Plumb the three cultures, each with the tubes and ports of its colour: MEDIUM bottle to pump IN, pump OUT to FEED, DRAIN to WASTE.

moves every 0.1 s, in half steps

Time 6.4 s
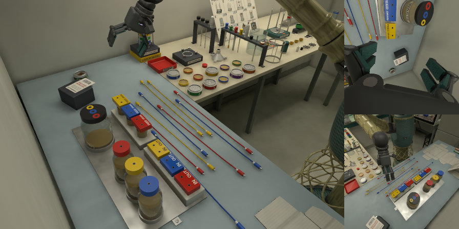C538 R459603480455589495417456465112e593546536

R524534548516484470500
R525532546513482471500
R526530544511482472500
R524526544510482474500e490516498
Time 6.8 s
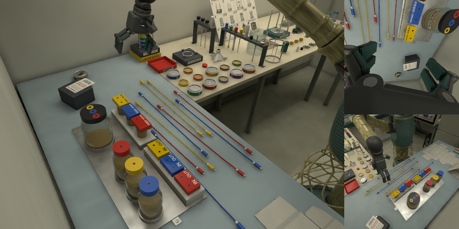C538 R464609489472596499416475452112e590551537

R523524539507484477500
R521520534504484478500
R520518531504486480500
R518516526502488484500
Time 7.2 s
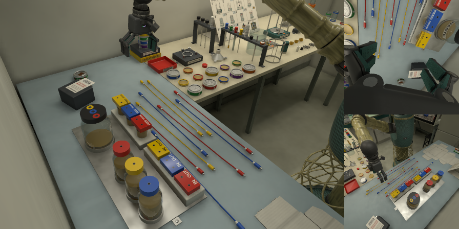C538 R469614497490599500420492441112e588554538

R515512521503488486500
R514508518502490488500
R512506513500492489500
R509506510501494492500
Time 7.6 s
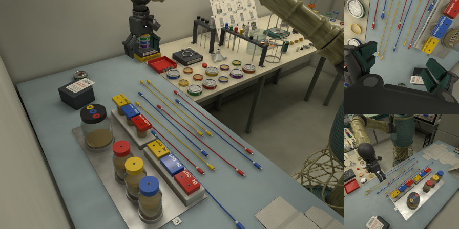C538 R472616501498600500424499435112e587557539

R506504507
R504500501501498498500
hold
hold
hold
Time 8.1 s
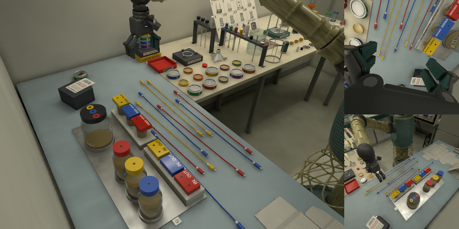C538 R472617502500600500425500434112e587557539

hold
hold
R501498496
hold
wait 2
